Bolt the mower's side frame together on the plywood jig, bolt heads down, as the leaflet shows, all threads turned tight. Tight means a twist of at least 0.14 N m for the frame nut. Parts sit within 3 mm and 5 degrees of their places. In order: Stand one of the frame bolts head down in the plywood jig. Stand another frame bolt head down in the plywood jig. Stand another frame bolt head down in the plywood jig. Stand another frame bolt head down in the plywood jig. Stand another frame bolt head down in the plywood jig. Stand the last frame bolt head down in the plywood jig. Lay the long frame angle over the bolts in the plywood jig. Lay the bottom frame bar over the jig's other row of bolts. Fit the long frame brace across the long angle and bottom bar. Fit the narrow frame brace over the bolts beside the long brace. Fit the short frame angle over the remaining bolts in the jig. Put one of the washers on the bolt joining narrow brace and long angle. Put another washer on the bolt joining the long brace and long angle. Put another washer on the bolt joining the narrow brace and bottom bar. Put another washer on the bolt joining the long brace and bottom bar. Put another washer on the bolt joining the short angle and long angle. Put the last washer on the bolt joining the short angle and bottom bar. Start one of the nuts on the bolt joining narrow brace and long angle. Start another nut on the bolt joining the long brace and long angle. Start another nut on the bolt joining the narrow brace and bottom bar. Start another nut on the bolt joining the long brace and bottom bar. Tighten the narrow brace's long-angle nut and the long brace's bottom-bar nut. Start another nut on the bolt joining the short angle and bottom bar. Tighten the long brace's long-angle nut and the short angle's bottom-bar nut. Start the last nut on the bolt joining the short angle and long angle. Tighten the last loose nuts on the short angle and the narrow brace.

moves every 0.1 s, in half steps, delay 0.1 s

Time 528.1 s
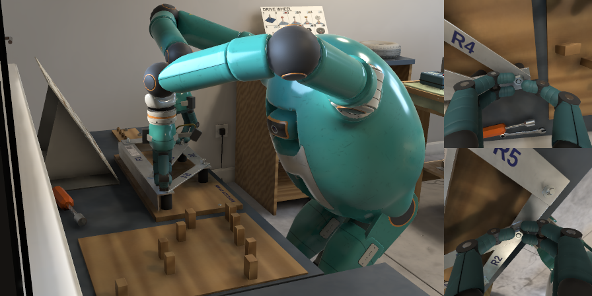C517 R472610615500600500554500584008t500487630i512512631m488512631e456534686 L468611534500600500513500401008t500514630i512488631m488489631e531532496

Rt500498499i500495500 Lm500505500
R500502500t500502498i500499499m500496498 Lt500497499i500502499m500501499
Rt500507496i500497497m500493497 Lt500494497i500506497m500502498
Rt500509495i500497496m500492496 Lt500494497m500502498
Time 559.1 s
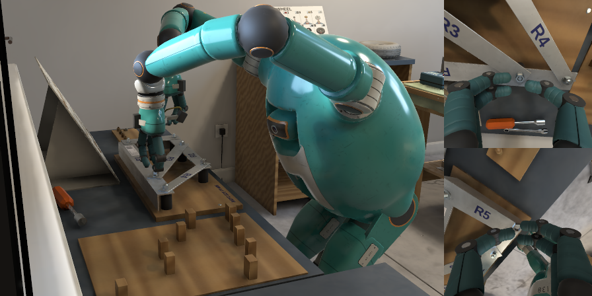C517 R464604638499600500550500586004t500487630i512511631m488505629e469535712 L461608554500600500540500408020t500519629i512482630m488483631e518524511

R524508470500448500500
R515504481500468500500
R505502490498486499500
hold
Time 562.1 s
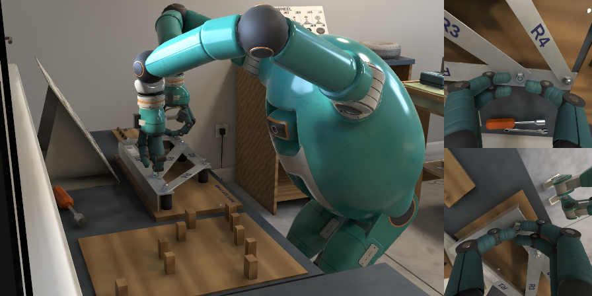C517 R467610630500600500599500489003t500487630i512511631m488503628e463535702 L461608554500600500540500408020t500519629i512482630m488483631e518524511

R496502501498610501500
R496500501500610500500e502494499
R495500504500610500500
R495500506498610501500
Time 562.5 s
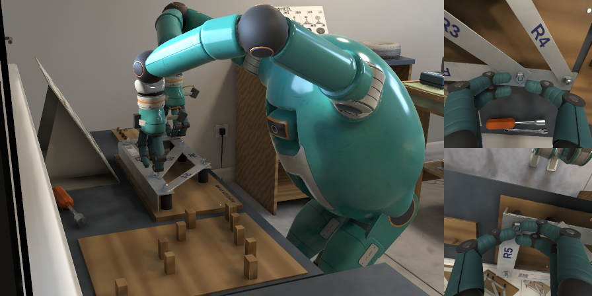C517 R465610630500600501550500413002t500488629i512511631m488503628e463534703 L461608554500600500540500408020t500519629i512482630m488483631e518524511

R498500507498610501500e506494507
R500500506500610500500
R500500506500608500500
R502500506500610500500e506492505
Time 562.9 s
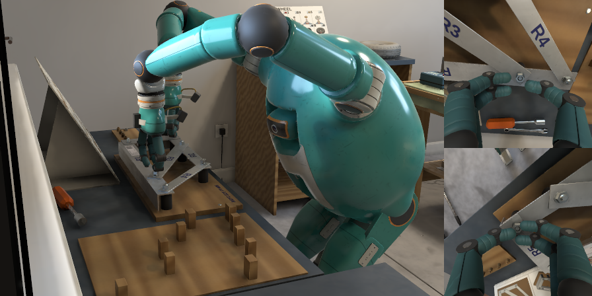C517 R465610631500600500480500402002t500488630i512511631m488503628e464533704 L461607554500600500540500408020t500519629i512482630m488483631e518524511

R502500506500610500500
R504500505498608501500
R506500505498610501500
R507500502500610500500e502492499
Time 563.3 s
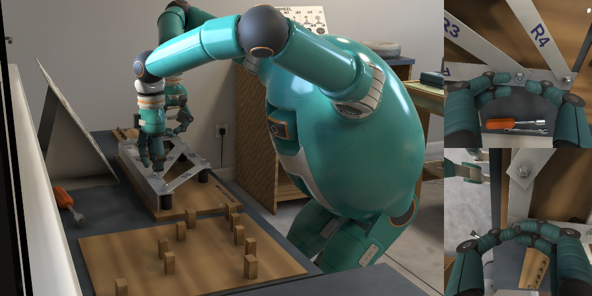C517 R466610632500600500410500457002t500488630i512511631m488503628e465532705 L461608554500600500540500408020t500519629i512482630m488483631e518524511

R507500502499610498500
R506500500500608500500
R508500500500610500500e501492498
R508500498498610501500e503490495
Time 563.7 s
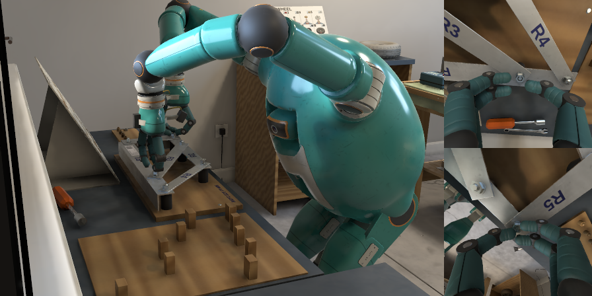C517 R467610633500600500407500537002t500488630i512511631m488503628e465531705 L461608554500600500540500408020t500519629i512482630m488483631e518524511

R507500496498610501500e502488493
R505500494499602498500t500504498i500493497
R503500497499564498500t500501499i500498499
R501500498500526500500t500499500i500501500m500501500
